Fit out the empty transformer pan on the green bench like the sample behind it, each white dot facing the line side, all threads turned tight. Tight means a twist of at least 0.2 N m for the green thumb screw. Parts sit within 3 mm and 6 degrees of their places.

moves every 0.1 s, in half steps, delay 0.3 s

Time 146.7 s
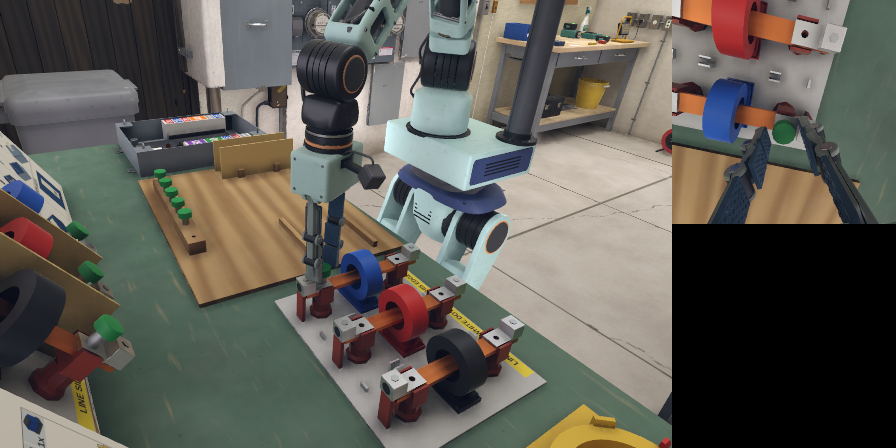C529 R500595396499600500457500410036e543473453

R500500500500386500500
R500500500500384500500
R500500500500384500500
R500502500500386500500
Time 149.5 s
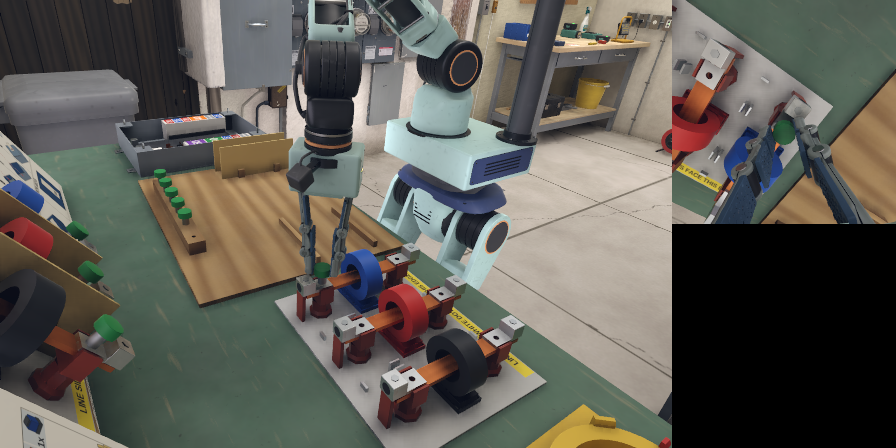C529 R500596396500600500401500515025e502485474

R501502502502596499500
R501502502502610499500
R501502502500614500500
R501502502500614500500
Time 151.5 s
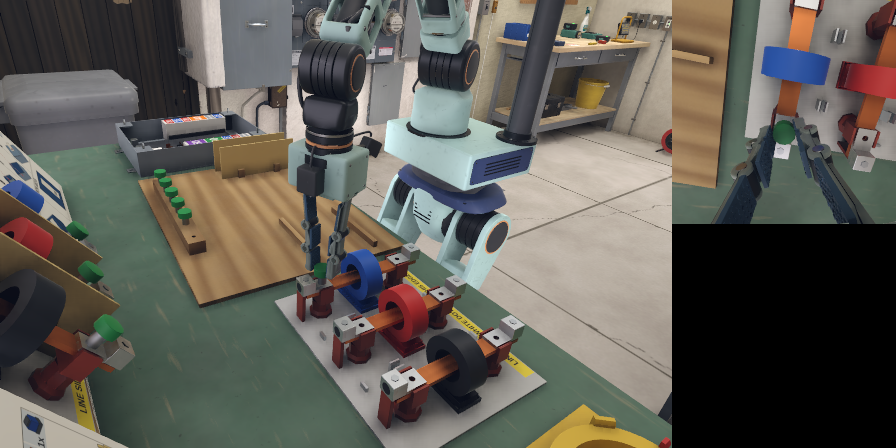C529 R500595396499600501577501436025e532473459

R500502500500614500500
R498502501500614500500
R498502501500616500500
R500502500501616502500
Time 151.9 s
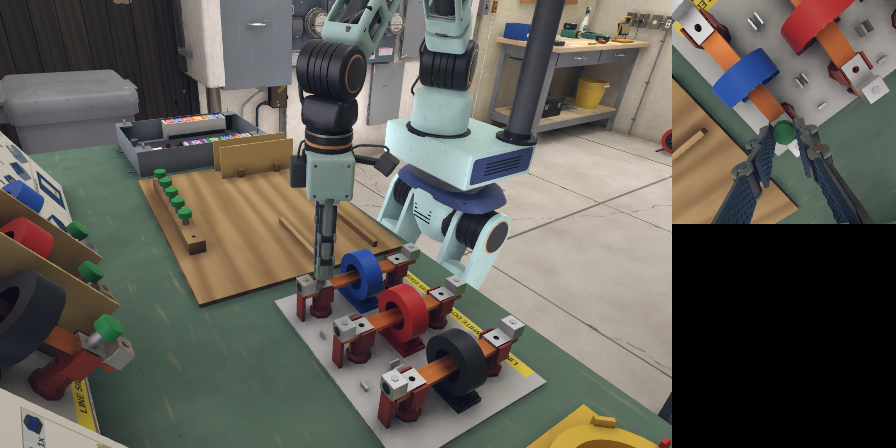C529 R500595396500600501501501400025e539473455

R500502500501614502500
R500502500501616502500
R498502501501614502500
R500502500501610502500
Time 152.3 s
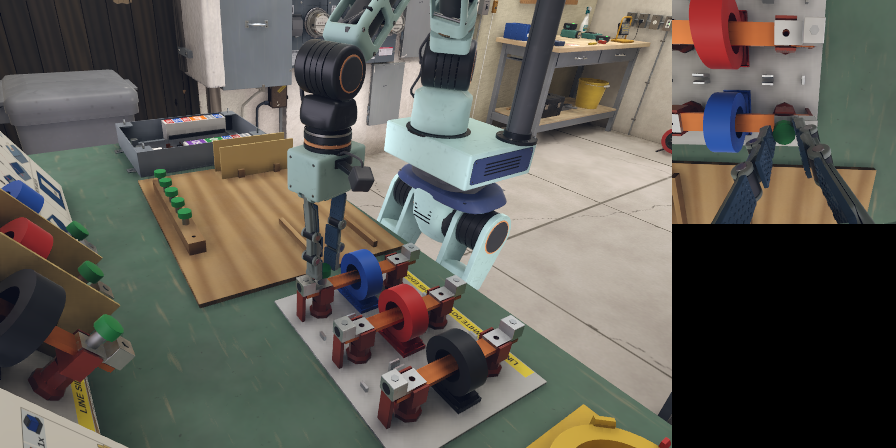C529 R500595396500600500425500434025e545474451

R500502500500588500500
R500502500500556500500
R500502500500528500500
R500502500500510500500
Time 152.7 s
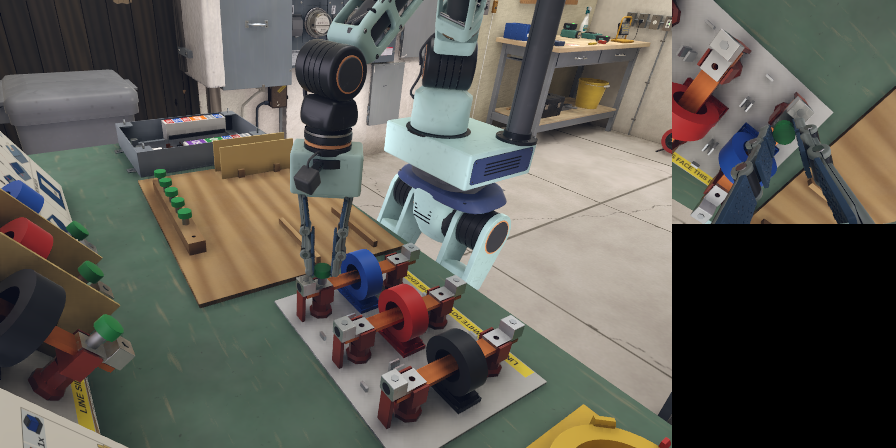C529 R500595396500600500401500513025e551476447

hold
hold
R500502500500498500511
hold
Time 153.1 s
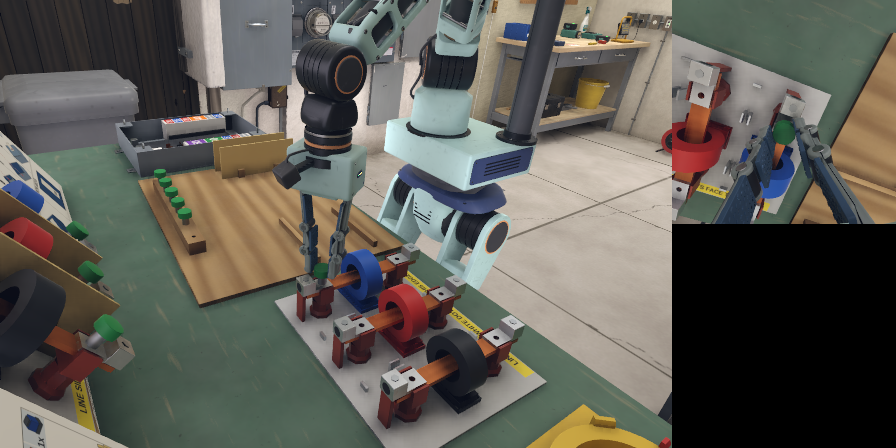C529 R500595396500600500408500539025e554477446

hold
hold
R500500500500494500500
R500500500500466500500
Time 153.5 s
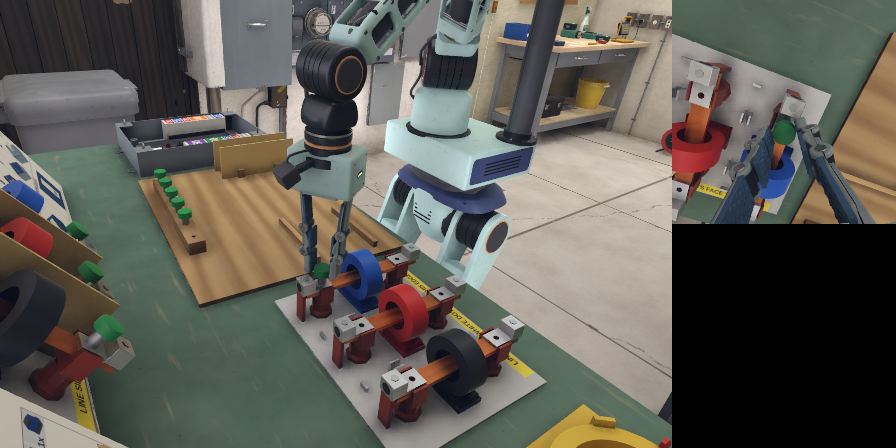C529 R500596396500600500408500539033e554477446

R500500500500432500500
R500498500500404500500
R500500500500392500500
R500500500500386500500
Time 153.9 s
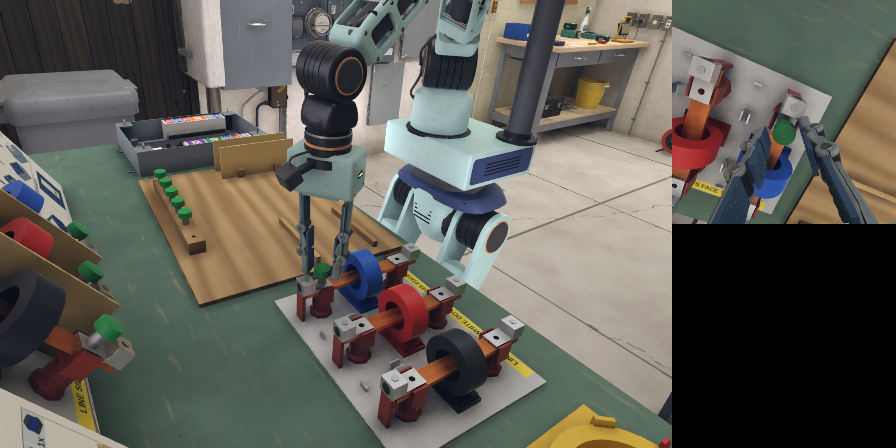C529 R500596396500600500404500529036e553476446

R500500500500384500500
R500500500500384500500
R500500500500386500500
R500498500500384500500
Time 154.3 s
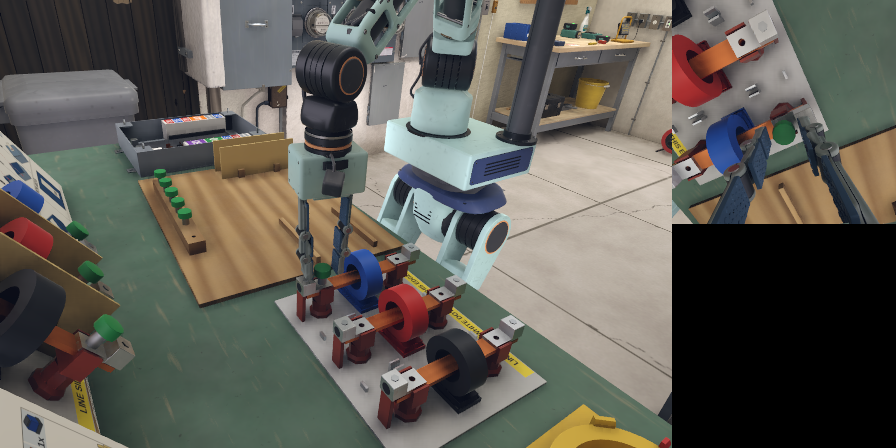C529 R500596396500600501411500455036e547474450

R500500500500384500500
R500500500500384500500
R500500500500386500500
R500500500500386500500
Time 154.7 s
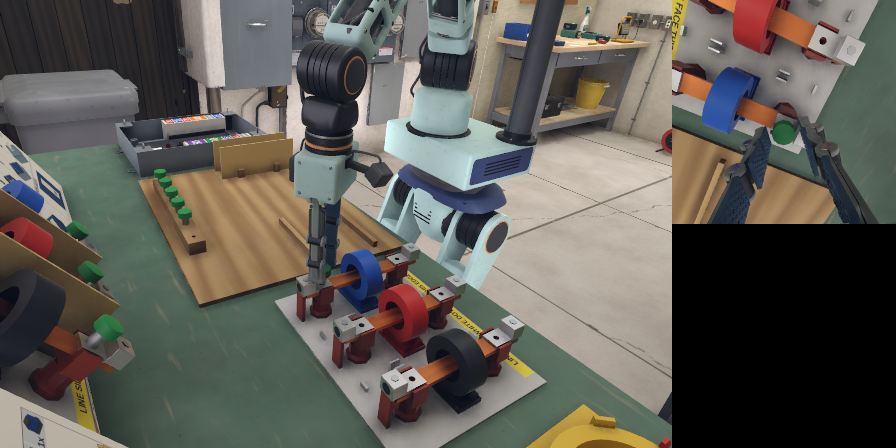C529 R500596396499600501476500403036e541473454

R501500502502384499500
R500500500502384499500
R500500500500384500500
R500502500500384500500
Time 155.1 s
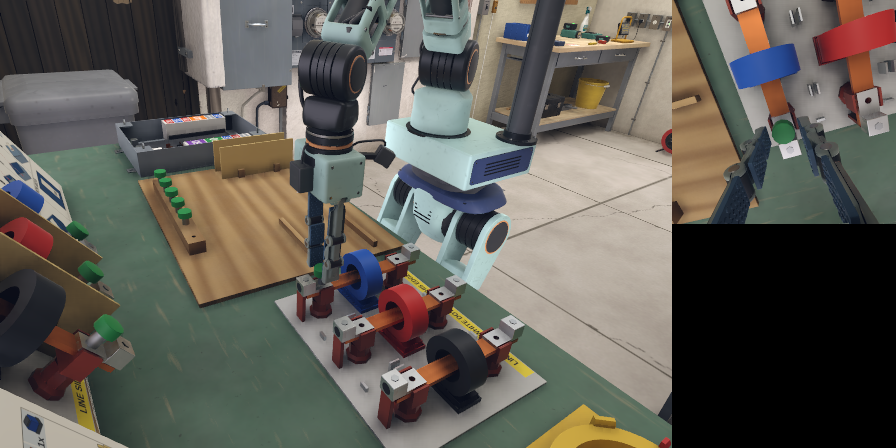C529 R500596396499600500558501419036e534473458

R500500500500386500500
R500500500502384499500
R499500503502384499500
R500500500499384498500
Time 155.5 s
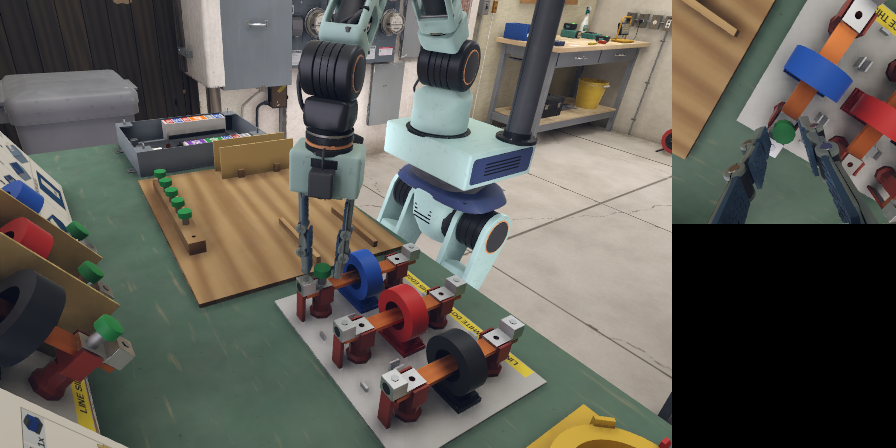C529 R500596396499600501600501491036e528473461

R500500500499386498500
R500500500500386500500
R500500500500386500500
R500502500500384500500
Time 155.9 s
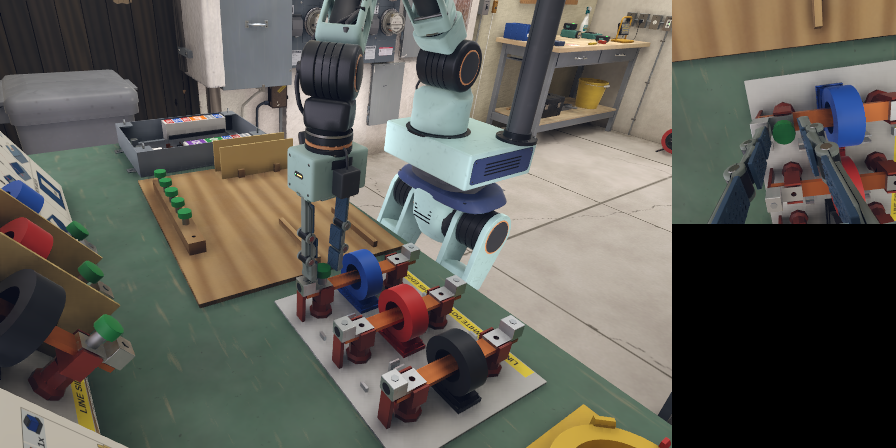C529 R500596396500600501571500570036e521475465

R500500500500386500500
R500500500500384500500
R500500500500386500500
R500502500500386500500
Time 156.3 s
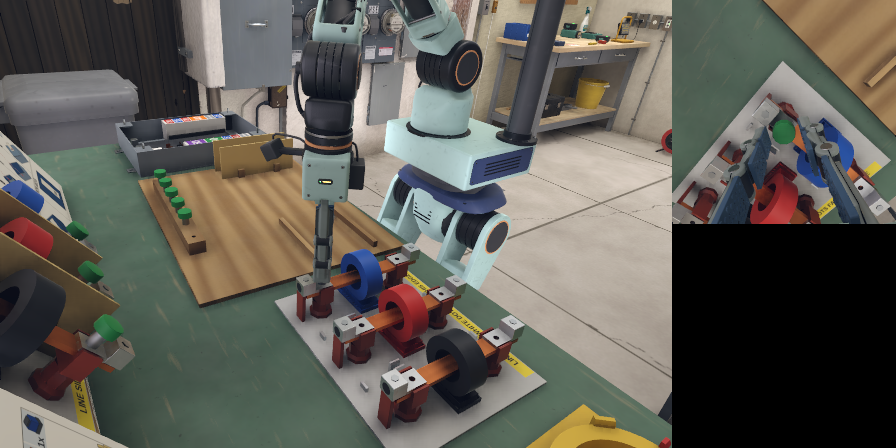C529 R500596396500600501494499600036e514478468

R500500500500388500500
R500500500500414500500
R500500500499444498464
R500500500499470498500
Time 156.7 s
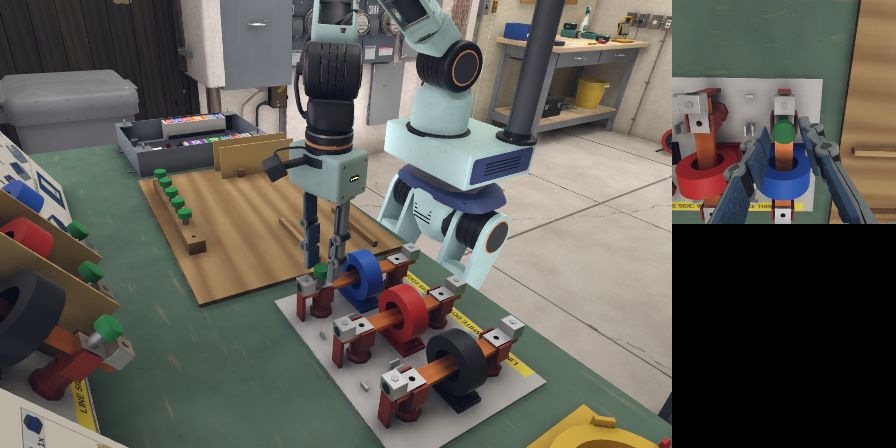C529 R500596396499600501420499560036e507482472

R500500500500490500500
hold
hold
hold
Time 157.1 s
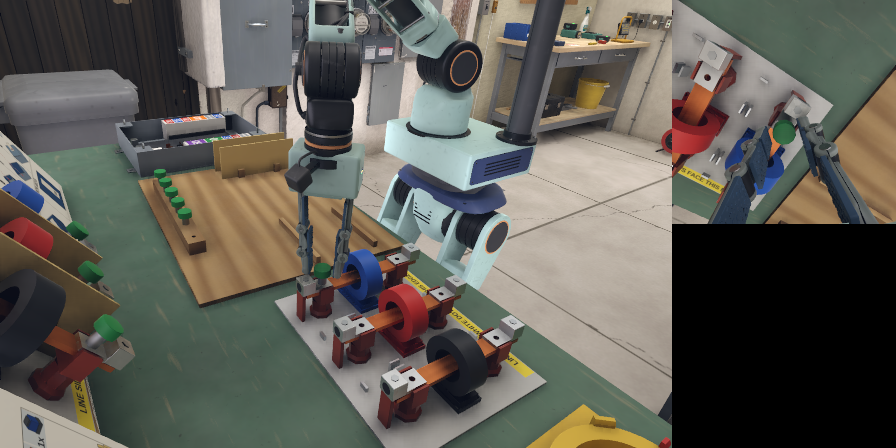C529 R500596396500600500401500517030e503485474

R500500500500508500500
R500502500500536500500
R500502500500570500500
R500502500500596500500
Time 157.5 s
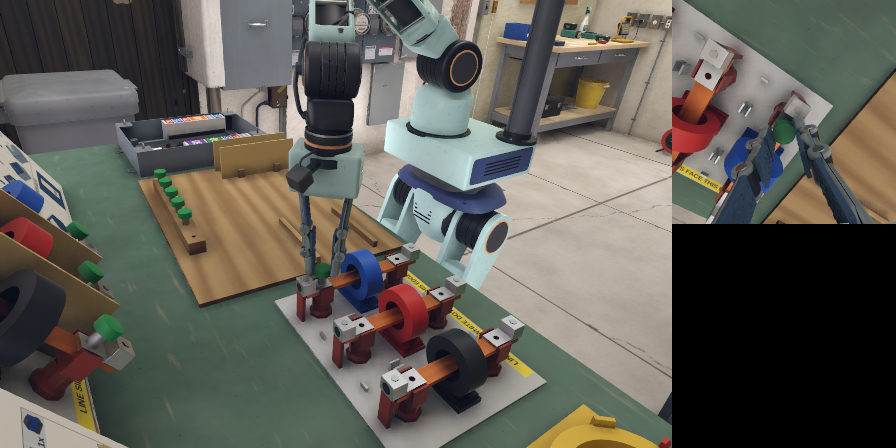C529 R500596396500600500401500516025e503485474

R500502500500610500500
R500502500500614500500
R500502500500614500500
R500502500500614500500
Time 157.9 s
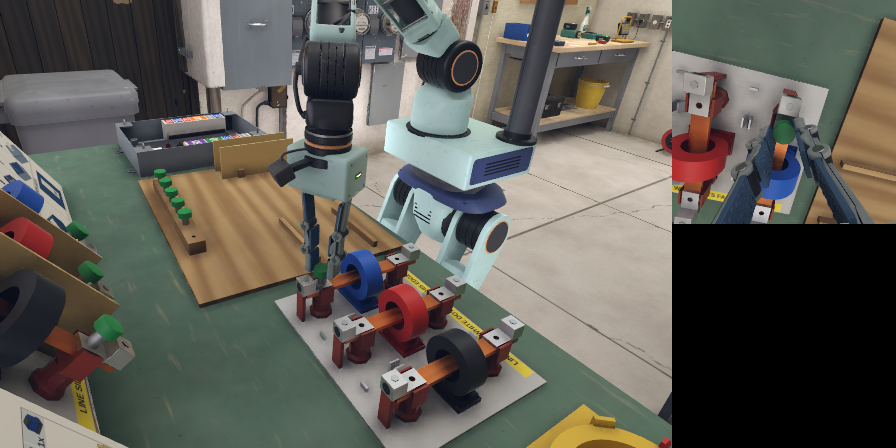C529 R500596396500600500419500559025e507482472

R500502500500614500500
R502502499500616500500
R502502499500614500500
R502502499500616500500
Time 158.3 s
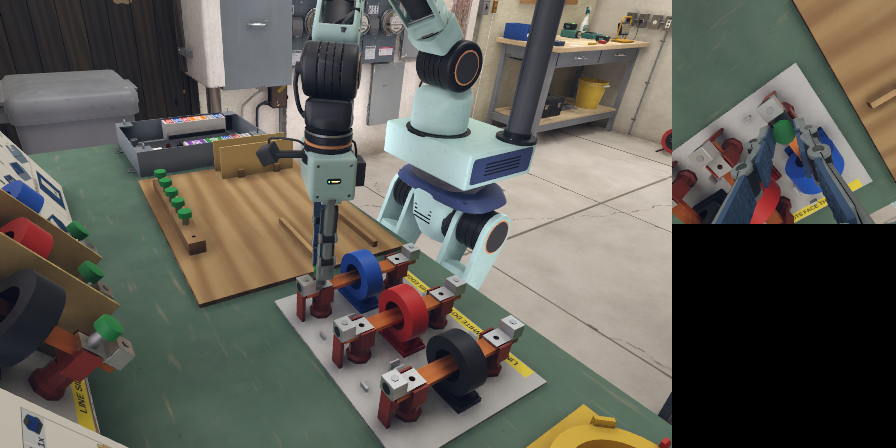C529 R500596396500600500491500600025e514478468

R500502500500616500500
R500502500500616500500
R502502499500616500500
R502502499500614500500
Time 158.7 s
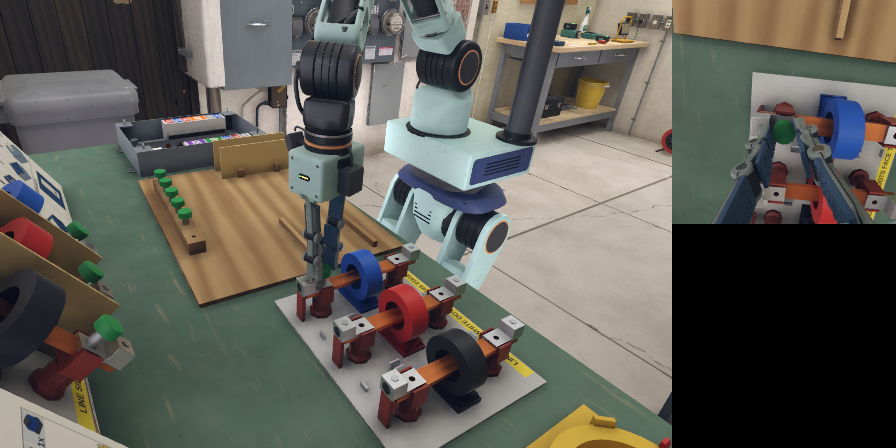C529 R500596396500600500569500572025e521475465

R500502500500616500500
R500502500500616500500
R499502498500614500500
R499502498500616500500
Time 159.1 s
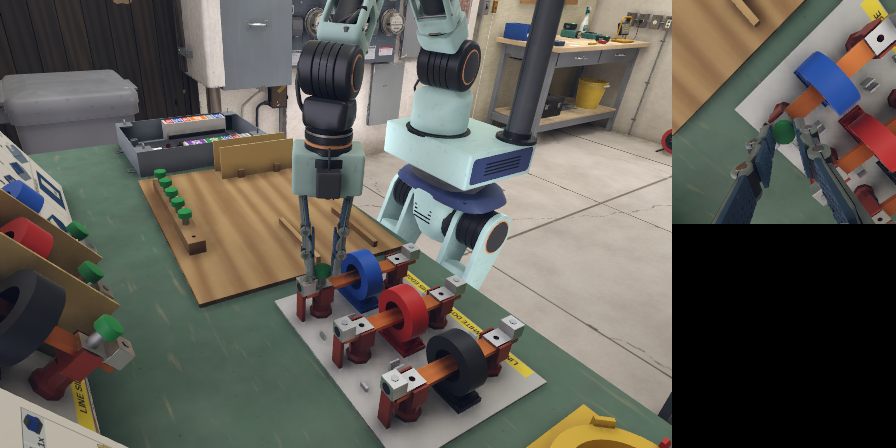C529 R500596396500600500600500494025e528473461

R500502500500616500500
R500502500500616500500
R500502500500614500500
R500502500500614500500
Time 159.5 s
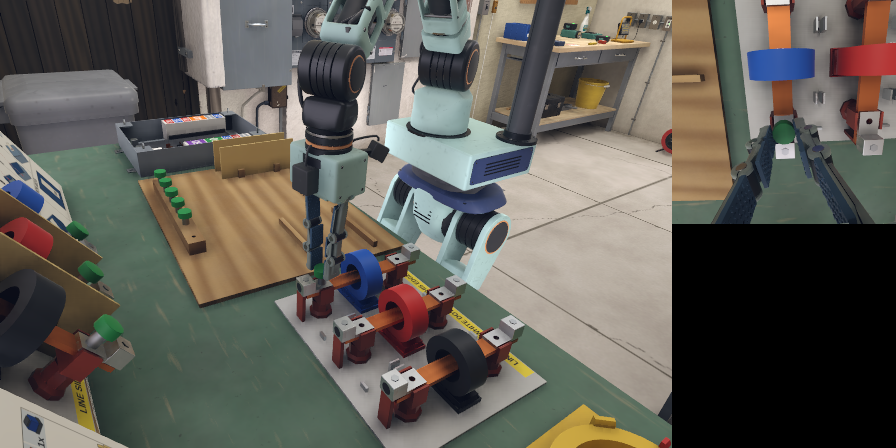C529 R500596396499600500561501420025e534473457

R500502500500614500500
R500502500500616500500
R500502500500616500500
R500502500500616500500
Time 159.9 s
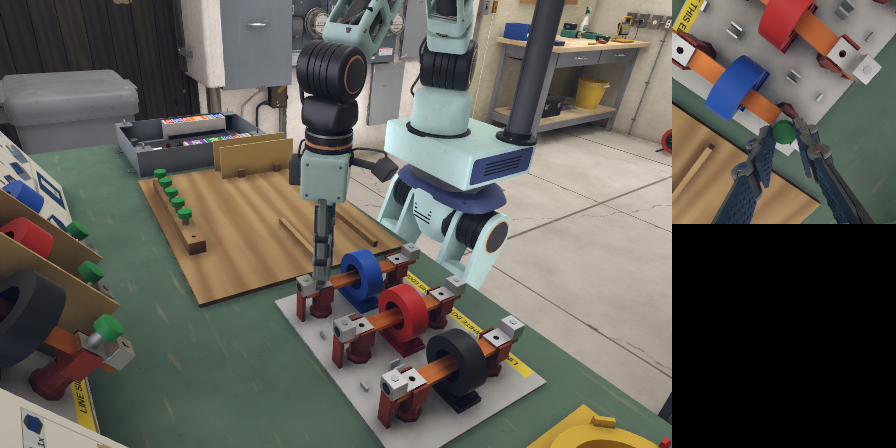C529 R500596396500600501479500402025e541473454

R500502500500614500500
R500502500500616500500
R500502500501612502500
R500502500503590501500
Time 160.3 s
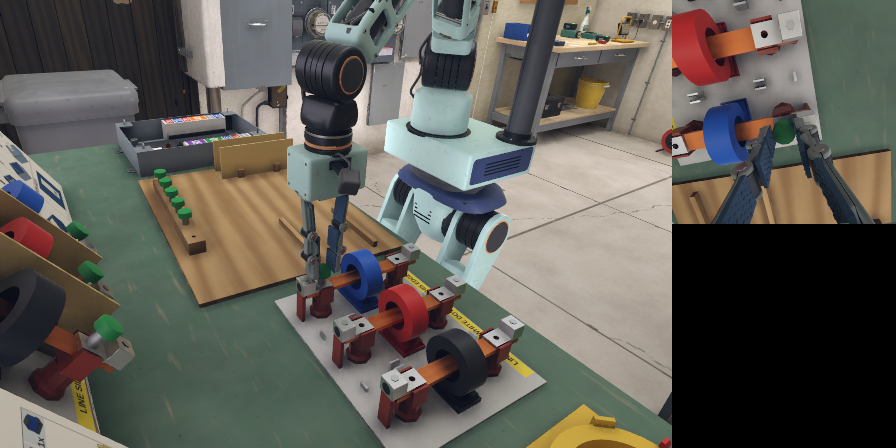C529 R500596396500600500412500452025e547474450

R500502500500560500500
R501502502500532500500
hold
hold
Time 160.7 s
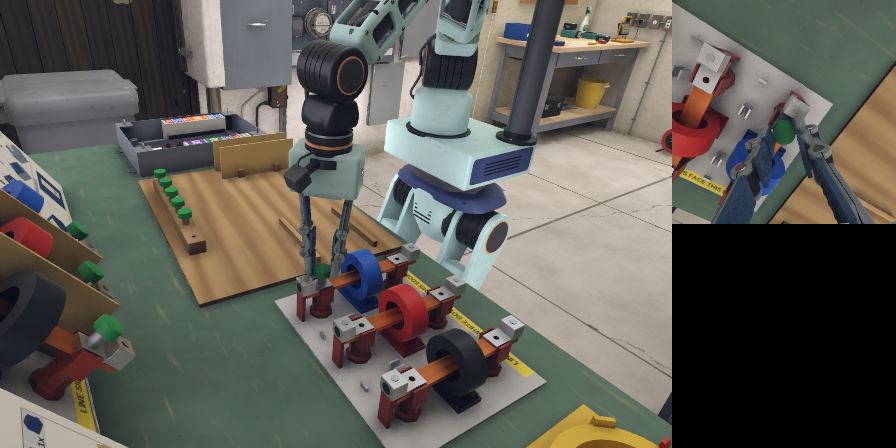C529 R500595396499600500404499527026e553477446

R501502502500518500500
R501502502500534500500
R500502500502538499500
R500502500502536499500
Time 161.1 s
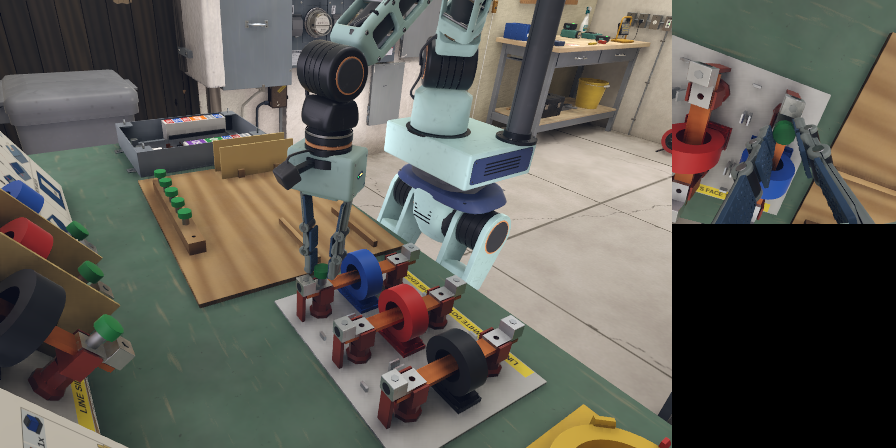C529 R500595396499600500408499540025e554477446

R499502498500524500500
hold
hold
R500502500500502500517
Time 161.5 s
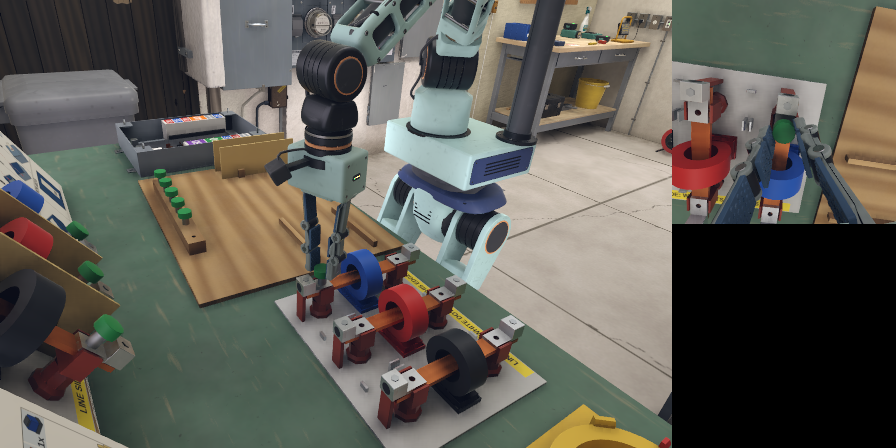C529 R500595396500600501420499560026e556478444

hold
hold
hold
R500496500
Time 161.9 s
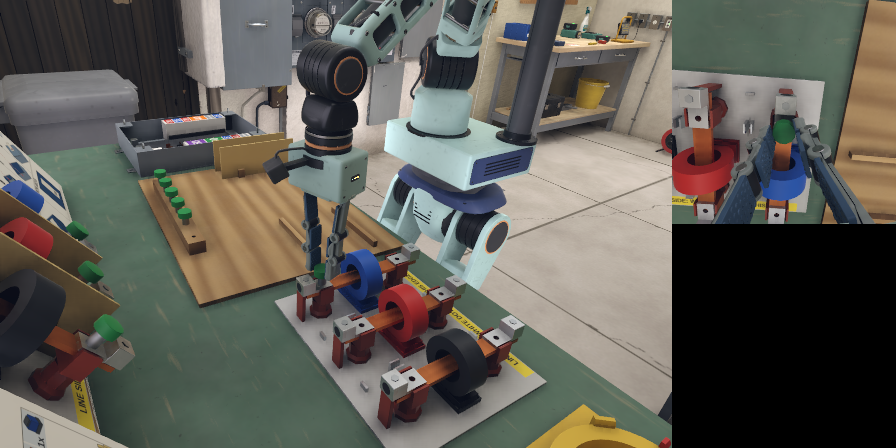C529 R500595396499600500423499563025e556478444

R500480500e516498499
R500458500e525494503
R498428501500498500500e521480518
R491412508500494500500
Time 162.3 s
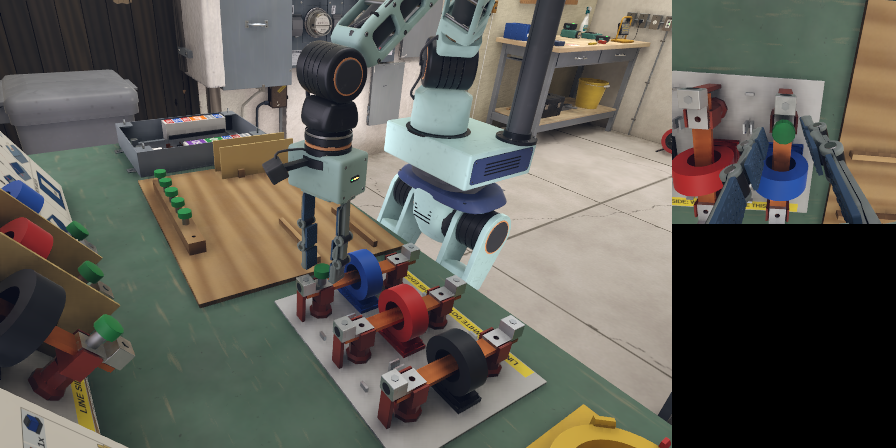C529 R500595396499600501423499564042e556478444

R474430526500480500500
R455466545500464500500
R435496565500448500500
R419512581500436500500
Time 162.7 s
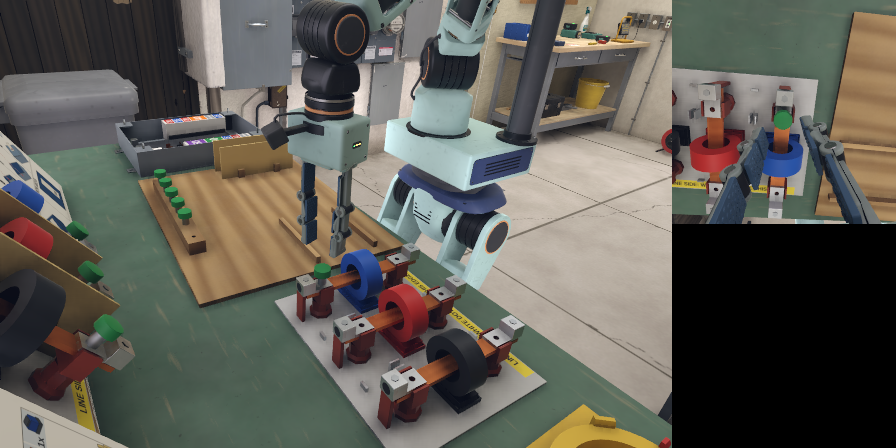C529 R499582397499600500422499562042e560474448

R412518589500430500500
R412520589500428500500
R412520589500426500500
R411520591500426500500
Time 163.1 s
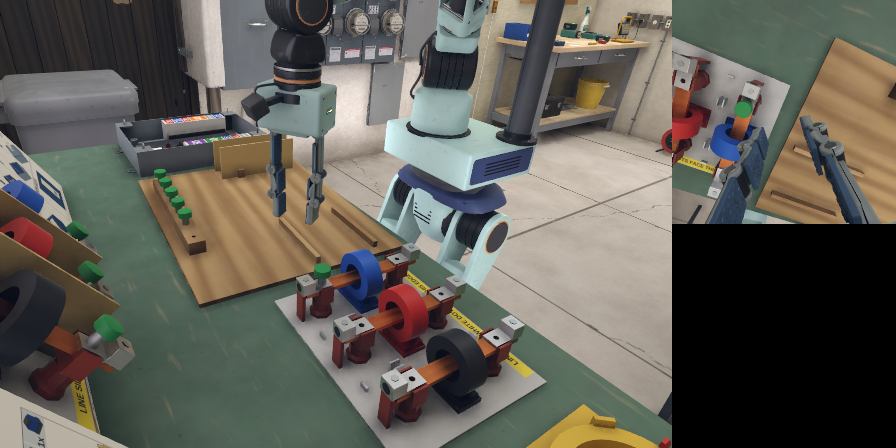C529 R486578410499600500405499531042e552469455

R411520591498426501500
R414520588498428501500
R412518589501428502500
R411520588501428502500
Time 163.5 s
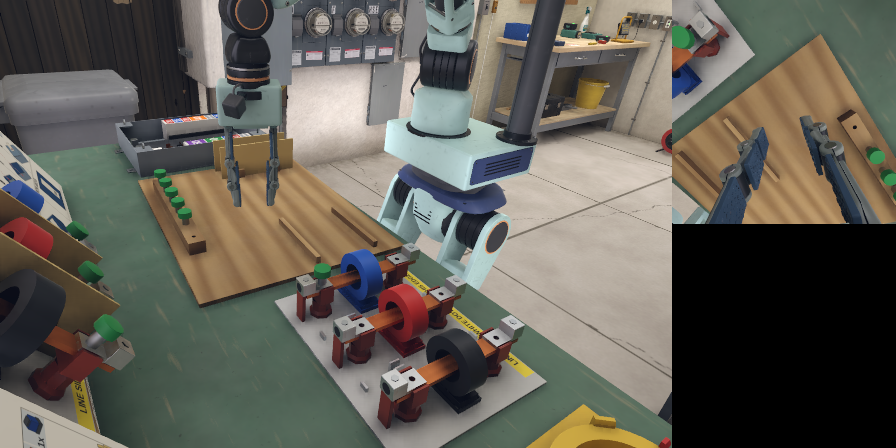C529 R467583429500600500403500477042e536469461

R414520588499428503500
R414520588499428503500
R411518591501426502500
R412520589500426500500
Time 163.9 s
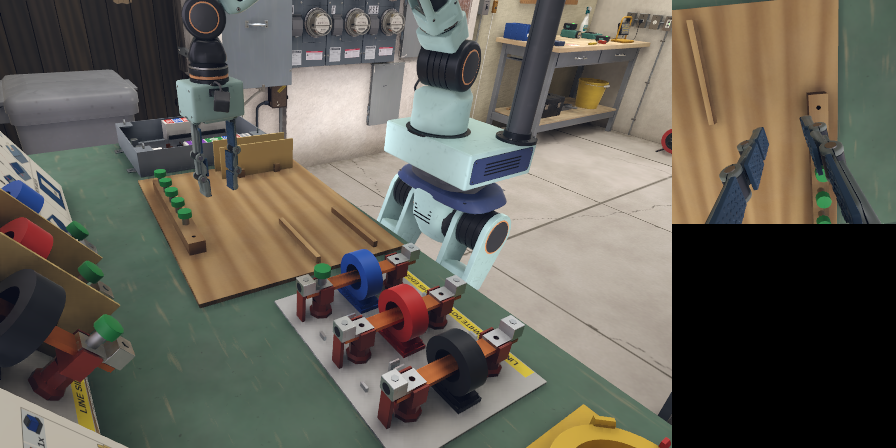C529 R448587448501600500428501430042e520472469

R416520587500430500500
R418518583499434503500
R432516568499444503500
R450512551501458502500
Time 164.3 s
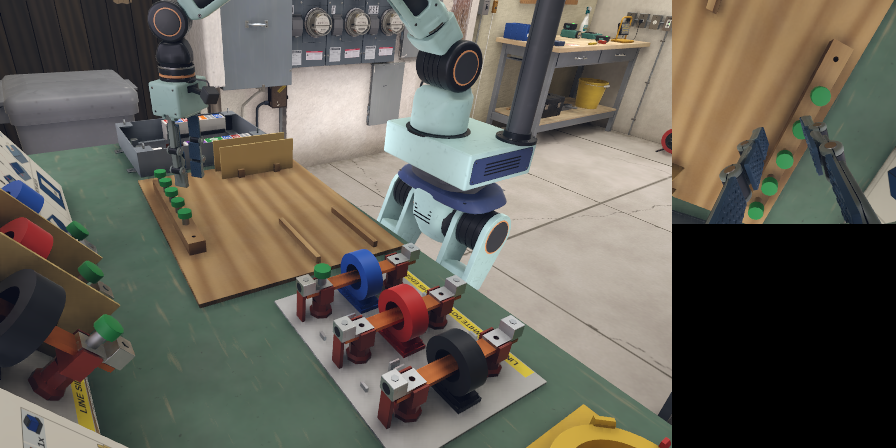C529 R429591467501600500475501403042e505479479

R467506533501472502500
R480504520499482503500
R490502511499490503500
R494502506501496502500
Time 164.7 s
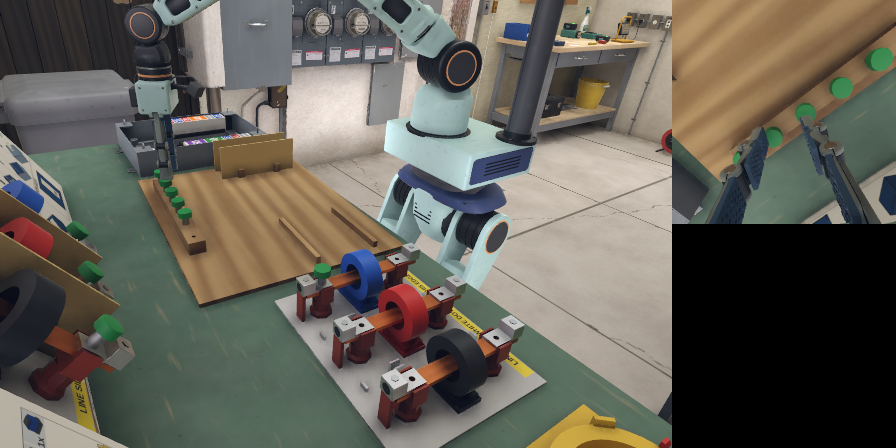C529 R414595482501600501516500401042e493488489

hold
hold
R501500502500500500500
hold
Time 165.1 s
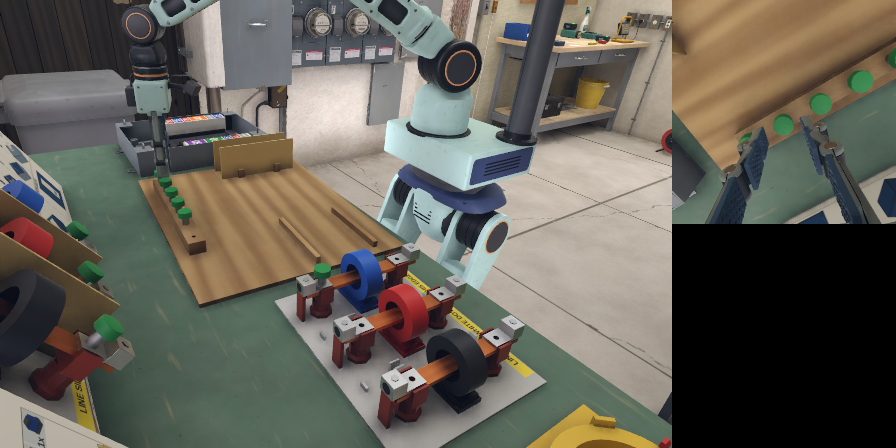C529 R411596485500600501525501403042e492490491

R500502500
R500514500
R500528500
R500534500
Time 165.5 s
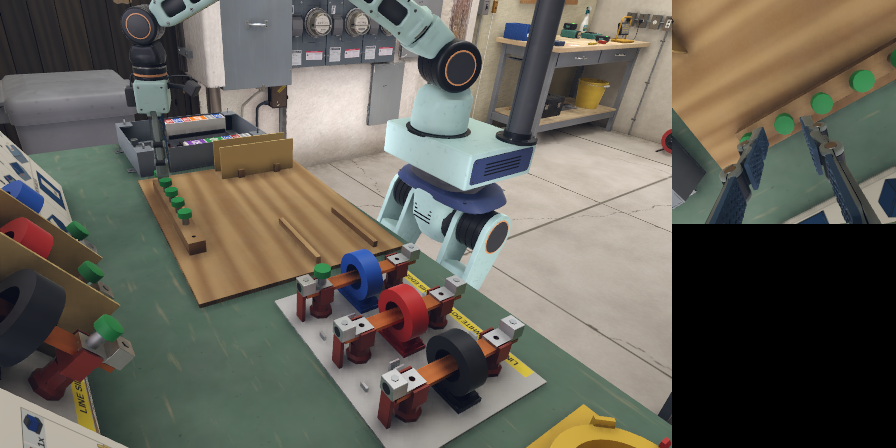C529 R411596486500600501525501403042e492490491

R499526498
R500516500
R500510500
hold
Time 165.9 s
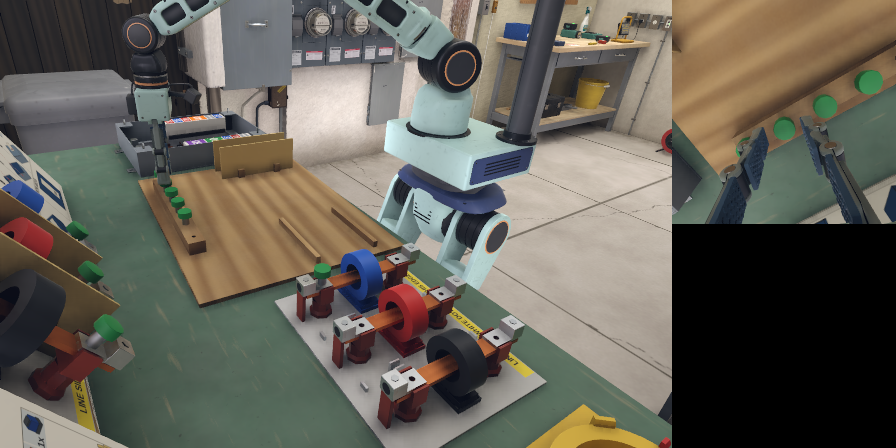C529 R411600486500600501525501403042e490492491

hold
R500500500500500500460
R500500500500500500460
R500500500500500500460
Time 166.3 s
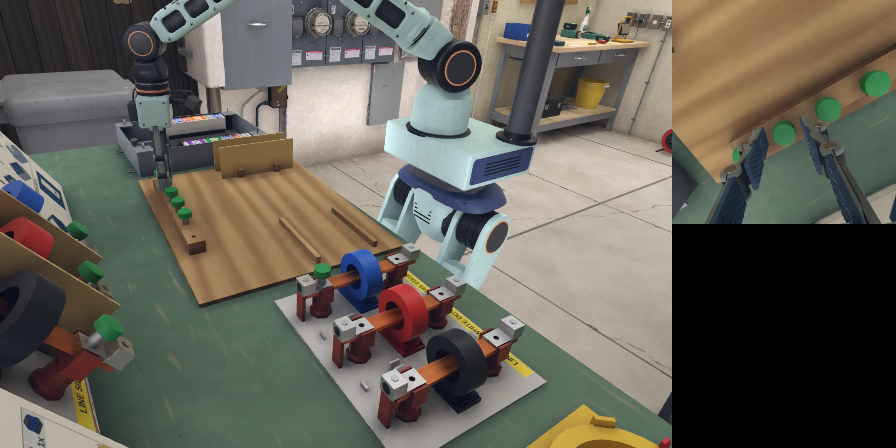C529 R411603486500600501525501403042e490493491

R500498500500500500464
hold
hold
hold
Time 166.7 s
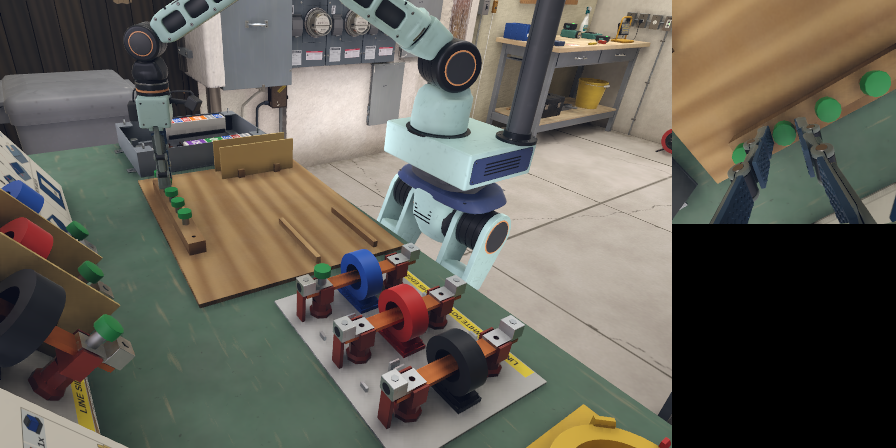C529 R411603486500600501525501403026e490493491

hold
R500484500
R500462500
R502430496500496500500
R510408489500488500500
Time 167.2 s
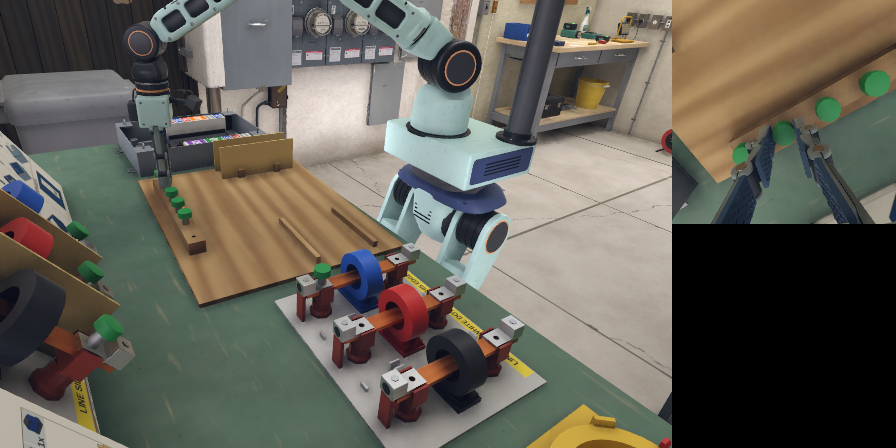C529 R411603486500600501525501403025e490493491

R527418468500472500500
R545446448502454499500
R559476429502438499500
R569490418499426498500
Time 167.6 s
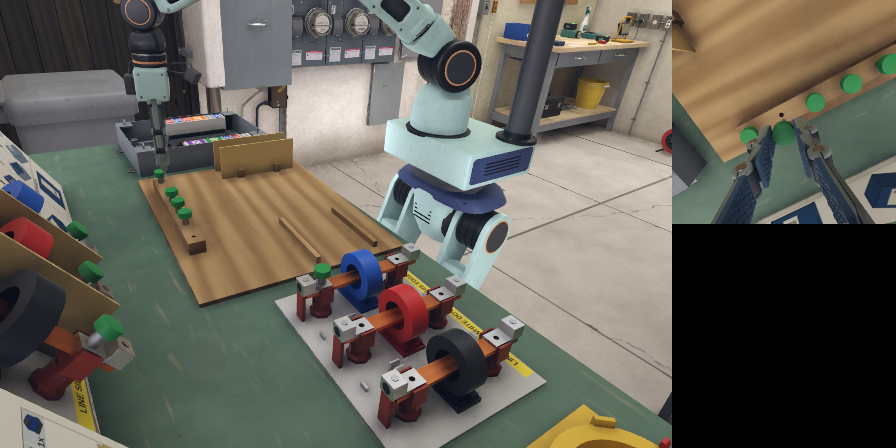C529 R412587484499600501531501405025e494487492

R572498416499424498500
R572498416500424500500
R572498416500422500500
R570496417500424500500
